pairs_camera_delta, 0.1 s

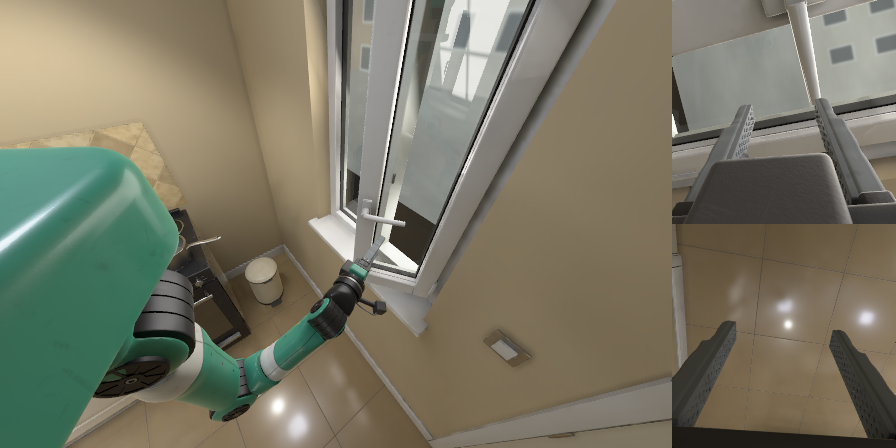R 191 873 353, 1 73 68, -76 45 -47, 80. L 114 64 618, 54 -53 66, 17 -70 -70, 52. Base. Head 86 43. Camera 1860, 0 -73 -68

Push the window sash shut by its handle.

R: position x=+0 y=+0 z=+0 | L: position x=+15 y=-11 z=-16 rotation rx=-1.5 ry=+5.6 rz=-5.2 | base forward=+0 left=+0 turn_left=+0.0
